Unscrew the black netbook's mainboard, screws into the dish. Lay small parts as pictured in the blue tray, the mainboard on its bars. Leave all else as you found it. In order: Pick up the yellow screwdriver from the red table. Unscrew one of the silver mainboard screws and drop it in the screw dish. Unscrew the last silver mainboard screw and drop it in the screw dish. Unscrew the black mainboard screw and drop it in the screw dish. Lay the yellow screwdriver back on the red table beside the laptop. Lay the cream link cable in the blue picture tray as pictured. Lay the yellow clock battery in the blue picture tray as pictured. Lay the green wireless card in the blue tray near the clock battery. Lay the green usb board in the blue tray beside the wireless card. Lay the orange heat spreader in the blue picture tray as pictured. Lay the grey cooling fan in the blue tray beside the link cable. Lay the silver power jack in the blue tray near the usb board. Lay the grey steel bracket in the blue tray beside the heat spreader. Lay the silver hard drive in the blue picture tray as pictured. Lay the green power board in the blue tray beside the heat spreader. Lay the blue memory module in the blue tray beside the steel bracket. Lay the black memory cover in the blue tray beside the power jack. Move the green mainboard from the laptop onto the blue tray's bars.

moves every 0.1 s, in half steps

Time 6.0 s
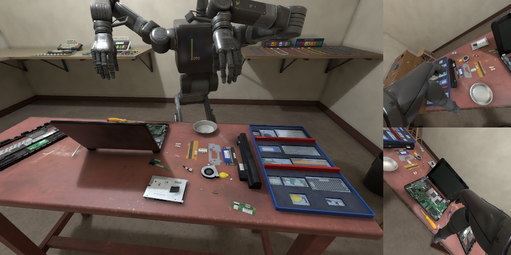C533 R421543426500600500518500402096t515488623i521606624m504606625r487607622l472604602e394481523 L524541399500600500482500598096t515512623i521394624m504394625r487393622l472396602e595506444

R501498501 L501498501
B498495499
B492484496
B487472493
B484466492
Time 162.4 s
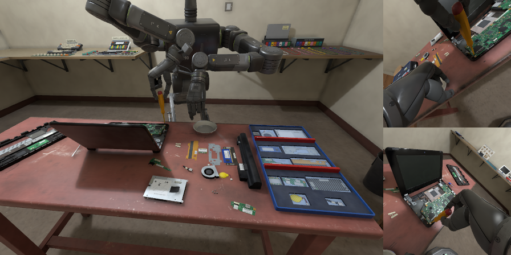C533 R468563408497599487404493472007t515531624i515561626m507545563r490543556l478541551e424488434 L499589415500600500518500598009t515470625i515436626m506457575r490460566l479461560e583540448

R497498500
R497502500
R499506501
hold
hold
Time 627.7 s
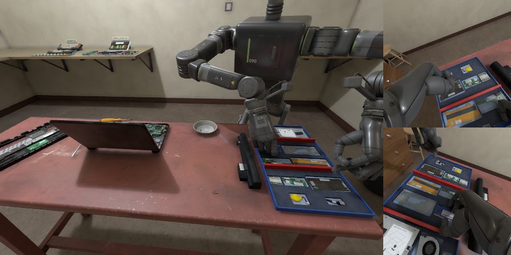C533 R568597367539591512488518402020t517522607i517572608m506544574r490541566l478539560e496541442 L590581329465592518510485598000t534442586i518450625m506455583r489458583l474459579e683521374

Lt489512496i500501500m500501492r501503487
Lt493507497i499498500r500500494l501499493
R498486504 L483498505496508498500t493506498i499495501r500499496l501500498
R494468508 L454500513486520497500i499493501e470492479
R474456522 L429504520477536496500t492505495i498490503
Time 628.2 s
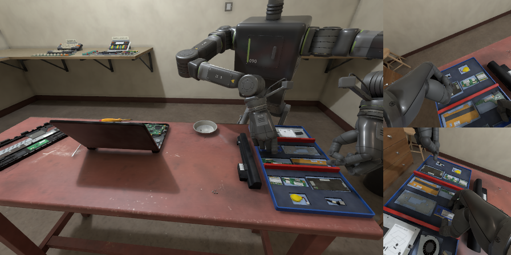C533 R567594367539591512488518402020t517522607i517572608m506544574r490541566l478539560e495540442 L586581329467593516516489598000t528452585i518458621m506456575r490460567l478461560e680520373

R443456542e448472538 L419504524470548495500t495504498i498494501
R422464560e430472560 L418506530466556499500t497503498i499497501
R411474569e425480575 L421506533463558502500
R410484573e429488585 L431510543464558506500i499498501
R407484571e435488591 L443510553466558510500
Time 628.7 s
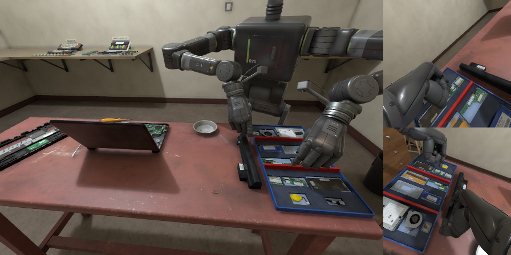C533 R549586381539591512488518402020t517522607i517572608m506544574r490541566l478539560e478534458 L566584336472596503559515579000t522457581i517452623m506456575r490460567l478462560e670521367

R407484571e442488596 L470512567467558514500i499499501
R407484573e447488599 L502514575468558519500
R409484572e454486603 L533510573471558522500
R409486572e464488602 L551510570474558525500t500499499
R406484572e471486607 L560510564476558528500
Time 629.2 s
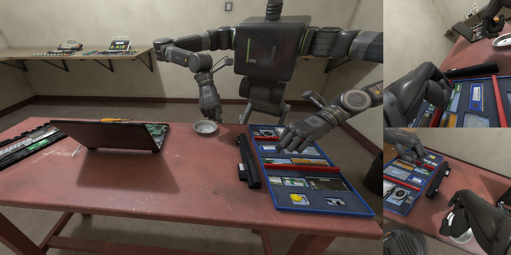C533 R525583399539591511488518402020t517522607i517572608m506544574r490541566l478539560e465531484 L567587353456590495584543533000t522457581i517451624m506457575r490459567l478462560e681526373

R407486571 L562512563479558528500
R416486562 L556516554484550526500
R433488552 L543524540491538520500i500501501
R456492535 L528522524495522513500
R480496516 L511512512498510507500
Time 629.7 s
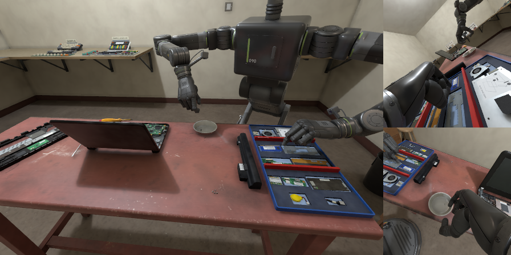C533 R506580414539591512488518402020t517522607i517572608m506544574r490541566l478539560e462529506 L579591365439579504579561494000t522456580i517451625m506457575r490459567l478462560e689529380

L503502503
hold
hold
hold
L501504504
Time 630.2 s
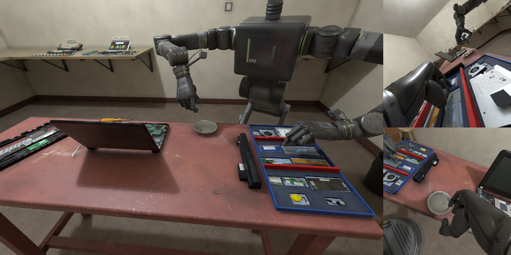C533 R505580414539591512488518402020t517522607i517572608m506544574r490541566l478539560e462529506 L579592366438578505578562494000t522456580i517452625m506457575r490459567l478462560e689530380

L503510506
L503512503
L501508501
L501504501
hold
